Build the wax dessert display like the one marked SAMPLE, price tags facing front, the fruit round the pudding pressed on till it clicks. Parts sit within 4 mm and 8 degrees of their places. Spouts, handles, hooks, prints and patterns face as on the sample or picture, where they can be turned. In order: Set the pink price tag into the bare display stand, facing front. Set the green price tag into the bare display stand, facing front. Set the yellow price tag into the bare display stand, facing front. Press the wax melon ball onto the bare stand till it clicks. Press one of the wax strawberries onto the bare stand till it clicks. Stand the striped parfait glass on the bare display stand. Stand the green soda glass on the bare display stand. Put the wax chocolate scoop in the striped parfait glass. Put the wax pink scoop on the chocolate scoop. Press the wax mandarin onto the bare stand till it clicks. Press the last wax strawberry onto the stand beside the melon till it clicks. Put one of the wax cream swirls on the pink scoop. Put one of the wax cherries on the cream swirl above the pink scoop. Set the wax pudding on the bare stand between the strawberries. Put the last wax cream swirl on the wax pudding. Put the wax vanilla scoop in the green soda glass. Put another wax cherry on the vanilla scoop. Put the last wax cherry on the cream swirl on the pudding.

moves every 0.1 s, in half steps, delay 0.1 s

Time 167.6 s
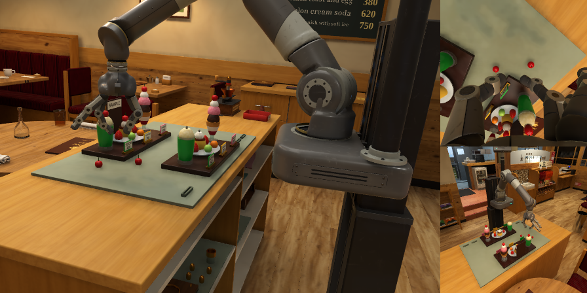C516 R422572531501600500402501478030t500472676i530623657m500525678r470624658e509454512

R436562490i500500501r500501499
R459550493i500500501
R478536497
R493520500r500502498
hold
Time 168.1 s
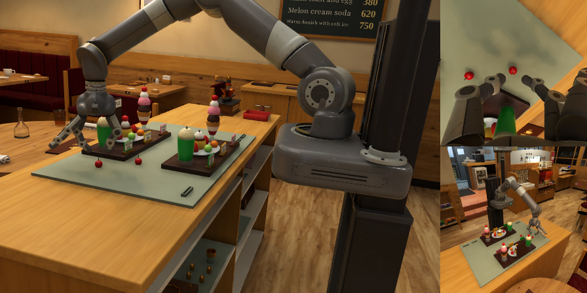C516 R409585529500600500402500478033t500471676i530624658m500527678r470623658e495469513

R502502501500500500500i500501499
hold
hold
Ri500502498
hold
hold
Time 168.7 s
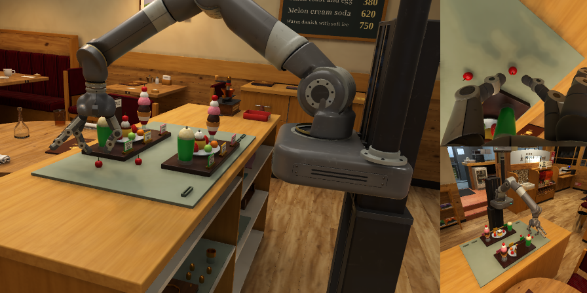C516 R409586529500600500402500478033t500471676i530623659m500527678r470623659e495470513

R500506500
R500516500
R502530501
R502540501500498500500
R500538500
R500528500t500505500i500502498m500496500r500502498
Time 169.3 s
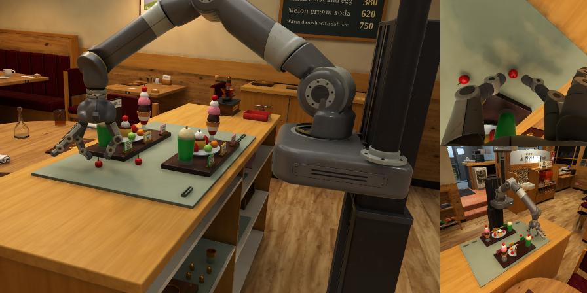C516 R410592529500600500403500477033t500471676i530623659m500527678r470623659e493472514

R500516500m500495500
Rt500505500m500495500
Rt500505500m500495500
Rt500505500m500495500
Rt500505500m500495500
